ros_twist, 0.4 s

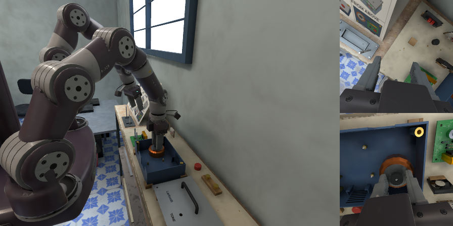R 403 61 920, 0 0 -100, -10 100 0, 37. L 368 329 1008, 28 14 -95, 42 -91 -1, 61. Base. Camera 196 -556 1336, 36 85 -38, 93 -37 5

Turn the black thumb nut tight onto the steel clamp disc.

right_twist: {linear: {x: 0.001, y: -0.001, z: 0.000}, angular: {x: -0.01, y: 0.01, z: 0.07}}
right_gripper: {position: 0.021}
left_twist: {linear: {x: 0.000, y: 0.000, z: 0.000}, angular: {x: 0.00, y: 0.00, z: 0.00}}
left_gripper: {position: 0.061}
cmd_vel: {linear: {x: 0.000, y: 0.000}, angular: {z: 0.000}}
